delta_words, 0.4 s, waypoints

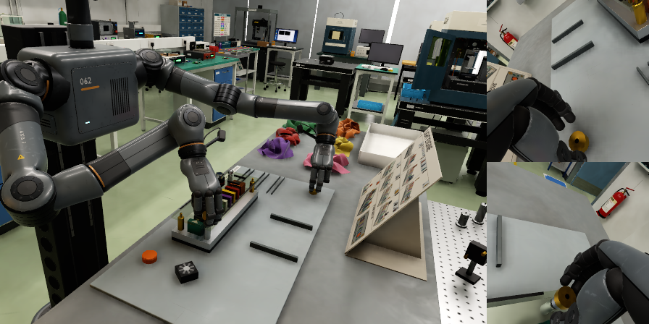R -52 437 679, 1 100 3, 44 3 -90, 35, tips 17 21 124, 26 72 125, 6 72 125, -13 40 66. L 274 500 998, 0 100 0, 16 0 99, 39, tips 17 -19 124, 26 -74 125, 6 -74 125, -13 -40 67. Base. Camera 545, 3 40 92, 100 -7 0

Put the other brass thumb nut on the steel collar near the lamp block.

R right 0 tipaway 0 open 1t499500500i500500500m500500500r500500500 L right 1 down 19 close 12t500489498i500506499m500505499r500500498 B500500500
